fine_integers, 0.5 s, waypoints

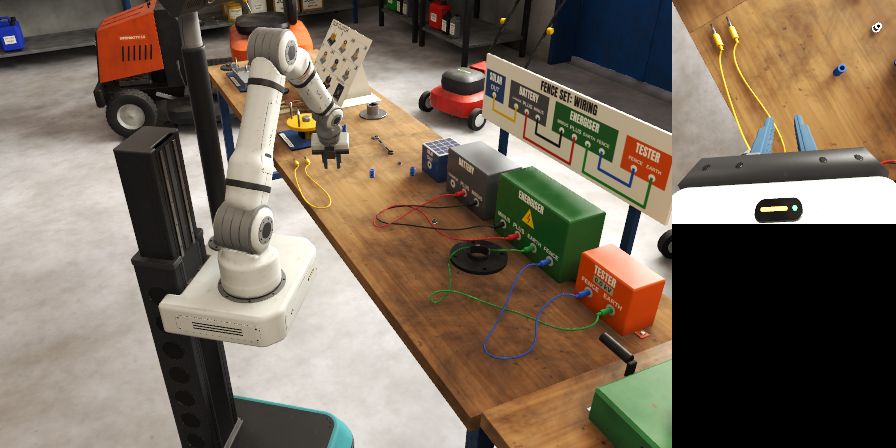R 109 566 950, -9 41 -91, 98 22 0, 28. Base. Camera 608 -1095 1801, -24 82 -53, 96 26 -5
10949,56593,95048,-17416,-21688,-3789,2835,0,0,0

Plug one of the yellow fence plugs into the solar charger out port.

-4049,68398,92740,-13889,-23703,-3022,2739,21,2,-1
